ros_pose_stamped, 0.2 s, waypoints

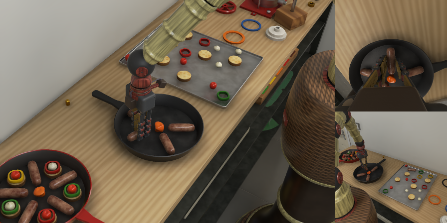R 689 89 54, -1 0 -100, 68 -74 -1, 27. Base. Camera 621 1237 1226, -1 -73 -68, -100 -5 7
pose: {position: {x: 0.6890, y: 0.0893, z: 0.0544}, orientation: {x: -0.932, y: -0.363, z: 0.006, w: 0.001}}
gripper: {position: 0.0268}
base: {forward: 0.0000, left: 0.0000, turn_left: 0.000}

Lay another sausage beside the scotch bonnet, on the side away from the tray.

pose: {position: {x: 0.6896, y: 0.0897, z: 0.0394}, orientation: {x: -0.932, y: -0.363, z: 0.004, w: 0.000}}
gripper: {position: 0.0232}
base: {forward: 0.0001, left: 0.0000, turn_left: 0.000}
